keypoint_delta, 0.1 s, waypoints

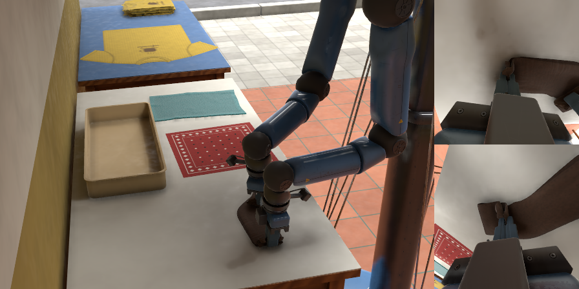R 113 871 1293, 10 96 27, -34 29 -89, 4. L 126 893 1132, -4 99 15, -24 -15 96, 5. Base. Camera 909, -1 47 88, 100 2 0

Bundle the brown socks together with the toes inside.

R499500500511493523492508477 L501502500500501495498500504 B499500500
